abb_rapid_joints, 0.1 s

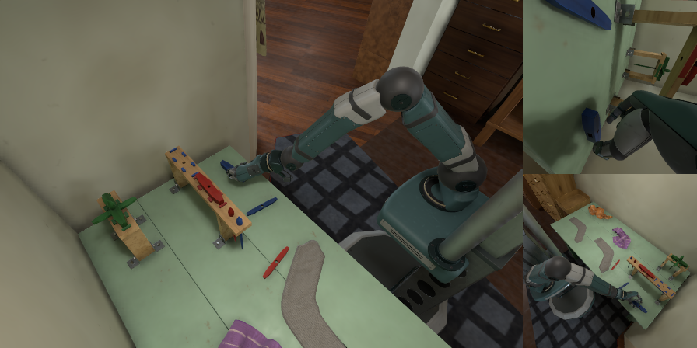R joints -43 41 108 -32 -68, 565 433 41, 83 1 -56, -1 100 0, 26, tips 15 19 125, 16 75 126, 7 43 74. Torso joints 492. Base. Camera -32 755 854, 50 -37 -78, -59 -81 0
MoveAbsJ [-42.8,40.6,107.6,-31.5,-68.0], vmax, fine, tool0;
g_MoveTo 25.6;
Set_thumb [15.4,18.5,124.7];
Set_index [15.6,74.8,125.9];
Set_middle [6.6,43.3,73.8];
Set_torso [491.9];
Set_base [0.0,0.0,0.0];

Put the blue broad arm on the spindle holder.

MoveAbsJ [-42.8,42.9,107.2,-33.5,-68.0], vmax, fine, tool0;
g_MoveTo 18.4;
Set_thumb [15.4,23.9,124.7];
Set_index [15.6,68.5,125.9];
Set_middle [6.6,43.4,73.5];
